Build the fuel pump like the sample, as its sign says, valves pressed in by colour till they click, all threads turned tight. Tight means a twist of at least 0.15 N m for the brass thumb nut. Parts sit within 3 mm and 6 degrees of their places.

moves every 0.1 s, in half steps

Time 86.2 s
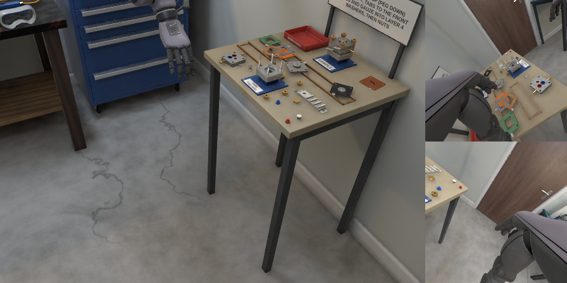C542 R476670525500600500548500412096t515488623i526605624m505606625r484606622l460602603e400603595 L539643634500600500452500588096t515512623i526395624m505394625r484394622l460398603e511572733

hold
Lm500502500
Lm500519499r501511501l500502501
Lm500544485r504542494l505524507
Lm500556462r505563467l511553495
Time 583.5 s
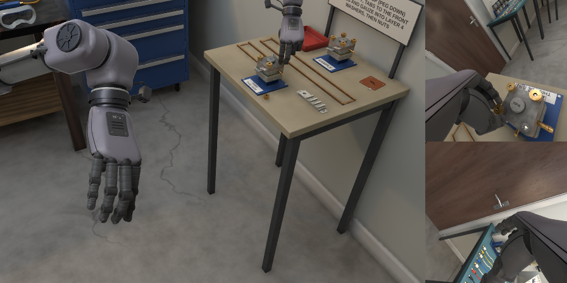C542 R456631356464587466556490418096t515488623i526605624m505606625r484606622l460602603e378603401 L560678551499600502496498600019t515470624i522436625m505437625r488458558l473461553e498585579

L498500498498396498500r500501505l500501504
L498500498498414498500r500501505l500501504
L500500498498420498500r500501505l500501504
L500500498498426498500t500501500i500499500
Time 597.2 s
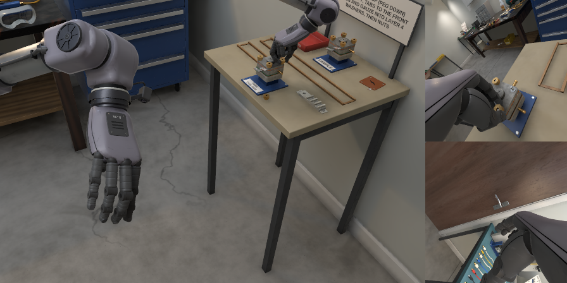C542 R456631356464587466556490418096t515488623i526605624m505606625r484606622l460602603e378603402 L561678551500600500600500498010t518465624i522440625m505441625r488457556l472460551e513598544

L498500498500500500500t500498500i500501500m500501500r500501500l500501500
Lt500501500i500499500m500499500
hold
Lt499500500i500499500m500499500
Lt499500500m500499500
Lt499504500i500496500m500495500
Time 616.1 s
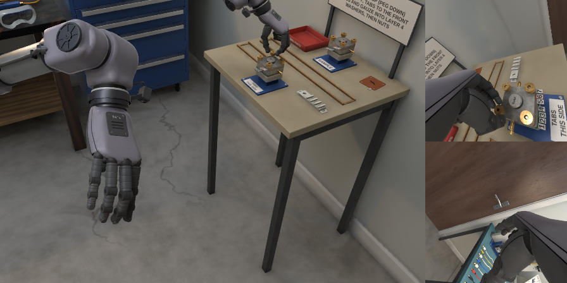C542 R456631356464587466556490418096t515488623i526605624m505606625r484606622l460602603e378603402 L554677562499600500404499529020t515471624i522436625m505435625r489460566l473462559e469580590

L502502498500438498500
L502500500500416498500
L504500498500392498500
L502500500500384500500
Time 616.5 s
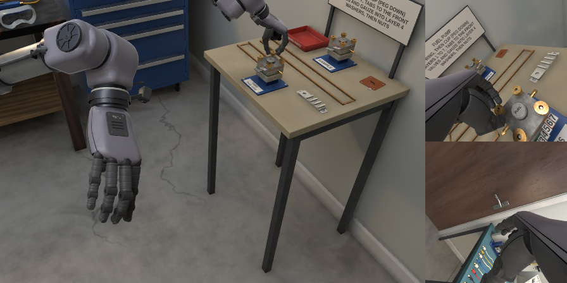C542 R456631356464587465556490418096t515488623i526605624m505606625r484606622l460602603e378603402 L554677562500600500405500470020t515471624i522436625m505435625r489460566l473462559e464589582

L502500498500382500500
L502500500500380500500
L502500500502384502500
L502500500502382502500
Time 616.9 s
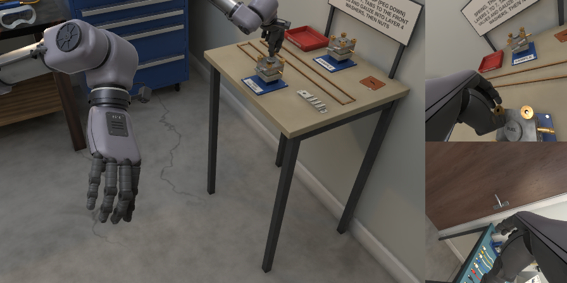C542 R456631356464587465556490418096t515488623i526605624m505606625r484606622l460602603e378603402 L554677562501600499451500413020t515471624i522436625m505435625r489460566l473462559e470602565

L502500500500382502500
L500502500500384502500
L500500502500384502500
L500502502500382502500
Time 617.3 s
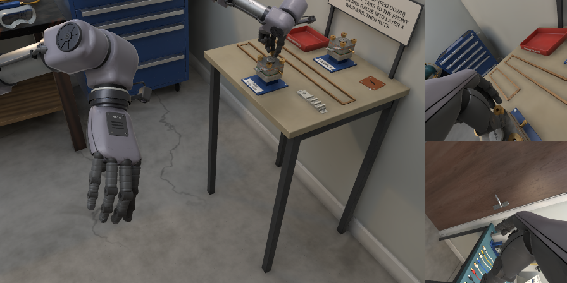C542 R456631356464587465556490418096t515488623i526605624m505606625r484606622l460602603e378603402 L554677562502600500543499410020t515471624i522436625m505435625r489460566l473462559e487605554

L500500502498394504500
L500498500498438504500
hold
hold
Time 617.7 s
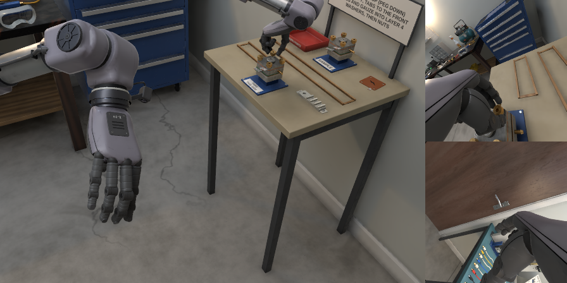C542 R456631356464587466556490418096t515488623i526605624m505606625r484606622l460602603e378603402 L554677563500600500580500441020t515471624i522436625m505435625r489460566l473462559e498603552

L500502500500500500500
L502500502
hold
L500500500498502500500t500498500i500502500m500502500
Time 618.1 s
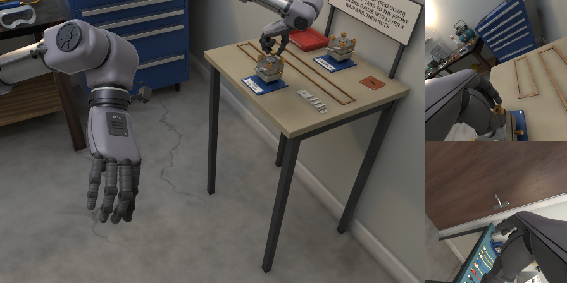C542 R456631356464587466556490418096t515488623i526605624m505606625r484606622l460602603e378603402 L554677563500600501581500441020t515471624i522436625m505435625r489460566l473462559e498603552

L500500498498510500500t500496500i500505500m500505500
L498500498500528500500
L498502498500566500500t500496500i500505500m500505500
L500502498500600500500t500501500m500499500
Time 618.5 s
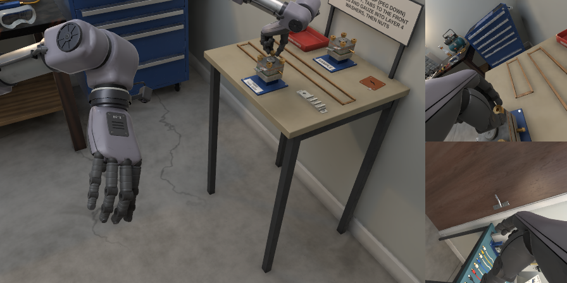C542 R456631356464587466556490418096t515488623i526605624m505606625r484606622l460602603e378603402 L554677563500600500570500429015t515468624i522439626m505439626r489460566l473462559e493604552

L498502498500614500500t500492497i500505498m500504498
L498502498500618500500t501480493i499510496m500509496r500500497l500500498
L498502498500622498500t503470487i499515494m500514493
L498500498500620498500r500500497l500500497
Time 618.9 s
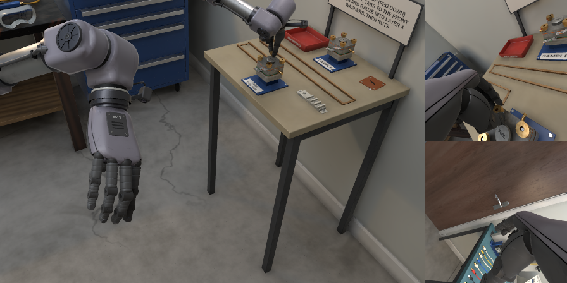C542 R456631356464587466556490418096t515488623i526605624m505606625r484606622l460602603e378603402 L554678562500600500486500401011t516466624i522441625m505440625r489460564l473462558e475605559

L498500500500620498500i499515494m500514493r500500497
L498500500500618498500l500500498
L496500500500622500500r500500497l500500498
L498500500500618500500
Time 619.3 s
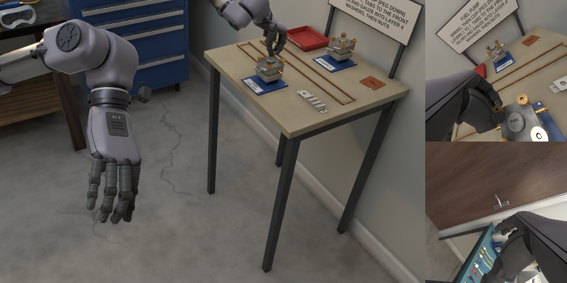C542 R456631356464587466556490418096t515488623i526605624m505606625r484606622l460602603e378603401 L554678562500600501416500446010t516466623i521441625m505440625r489460561l473462555e464595575

L498500502498618500500t502473488r500499497l500499498
L498500502498610500500
L498498502498586498500r500499498l500499498
L500498502498562498500
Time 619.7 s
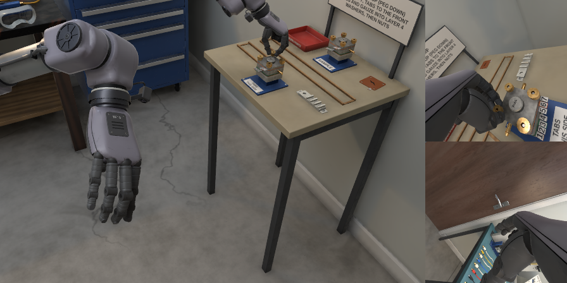C542 R456631356464587466556490418096t515488623i526605624m505606625r484606622l460602603e378603401 L554678562500600501401500514010t516466624i521441625m505440625r488459558l473461553e467583588

L500500502498550500500r500499498l500499498
L500500502498550502500
L500500502500550502500
L500500502500548500500
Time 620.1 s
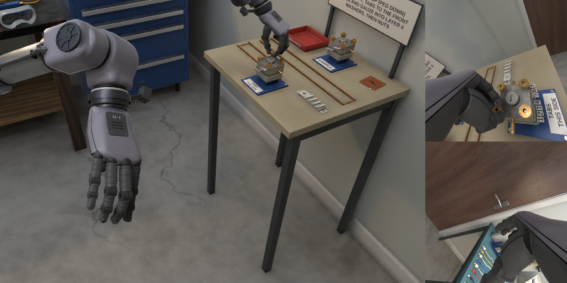C542 R456631356464587466556490418096t515488623i526605624m505606625r484606622l460602603e378603402 L553678562500600500416500554010t515466624i521441625m505440625r488458556l472460551e474576592

L500500502500544500500
L500500502500544502500
L502500502500544502500
L502500502500550502500
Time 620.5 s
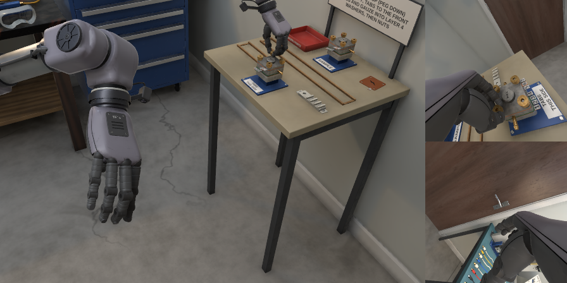C542 R456631356464587466556490418096t515488623i526605624m505606625r484606622l460602603e378603402 L553678562500600500437500577010t515466623i521441625m505440625r488458556l472460551e485570595

L502500502500570502500
L502498502500590502500
L502500500500606500500
L502500500500612500500
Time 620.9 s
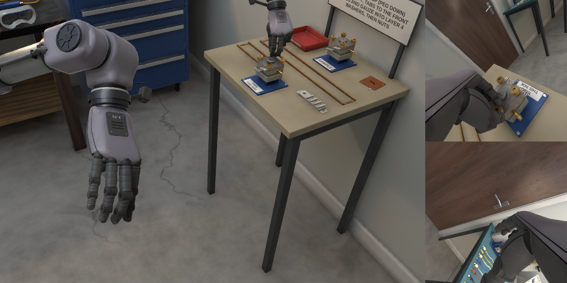C542 R456631356464587465556490418096t515488623i526605624m505606625r484606622l460602603e378604402 L553678562501600501493500600010t515466624i521441625m505440625r488458556l472460551e494576588

L504500500500616502500
L504500500500618504500
L502500500502620502500
L502500498502620502500
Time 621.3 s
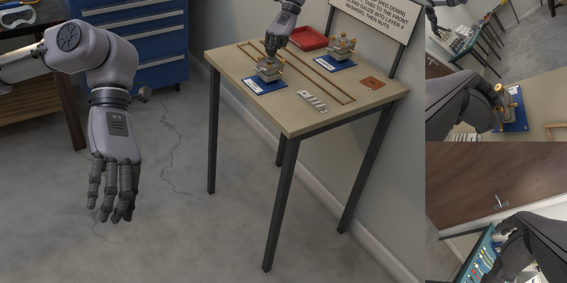C542 R456631356464587465556490418096t515488623i526605624m505606625r484606622l460602603e378604402 L554678563501600499571500571010t515466624i521441625m505440625r488458556l472460551e505588571

L502500498502618502500
L502500496504618502500
L502498496504586502500
L500498496502536502500
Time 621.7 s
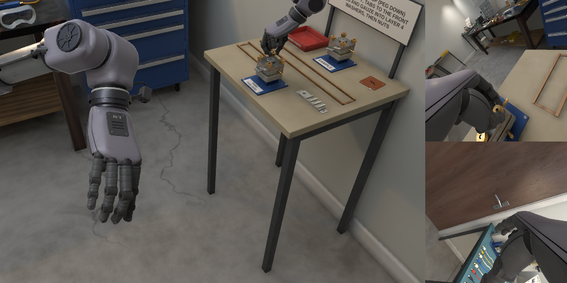C542 R456631356464587465556490418096t515488623i526605624m505606625r484606622l460602603e378604402 L554678563501600499600499501010t516466624i521441625m505440625r488458556l472460551e507596557

L500500496
hold
Lt501475490i499513495m500512495r500499500
Lt500488496i500506498m500506498
L500500498502496500500t500501500i500499500m500501500r500501500
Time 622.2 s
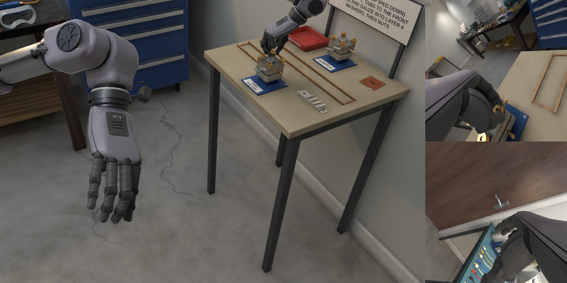C542 R456631356464587466556490418096t515488623i526605624m505606625r484606622l460602603e378603402 L554678563500600500600500498010t516466624i521441625m505440625r488457556l472460551e507597556

L500498498502490500500m500499500r500501500
L500498500500484500500
L500498500500454500500t500500499i500499500m500499500
L498498500500414500500t500501500i500498500m500498500
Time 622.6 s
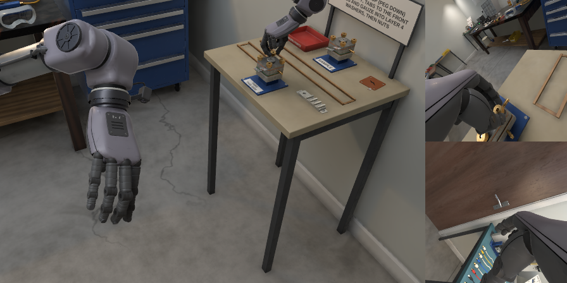C542 R456631356464587466556490418096t515488623i526605624m505606625r484606622l460602603e378603401 L554678563500600500600500507015t516468624i522439625m505438625r488458556l472460551e507595559

L498498502500388500500t500502500i500498500
L498498502500380500500
L498498500498382500500
L498498500498382500500i500499500r500501504l500501503
